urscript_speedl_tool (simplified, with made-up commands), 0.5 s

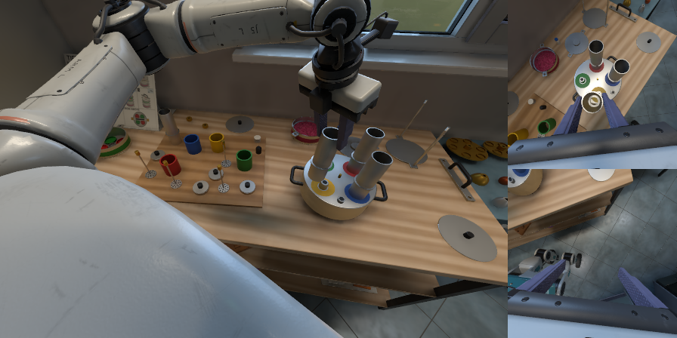R 400 253 -123, 0 100 0, 81 0 -59, 128. L 181 284 349, 30 93 21, 58 0 -81, 47. Base. Head 36 49. Camera 558, 0 75 66, 100 0 0

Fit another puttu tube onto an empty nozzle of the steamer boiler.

right: speedl(in_tool([0.000, 0.000, 0.000, 0.00, 0.00, 0.00]), a=5)
right: rq_move(0)
left: speedl(in_tool([0.019, 0.036, 0.066, 0.00, 0.00, 0.00]), a=5)
left: rq_move(181)
set_base([0.000, 0.000, 0.000])
set_head([0.00, 0.00])
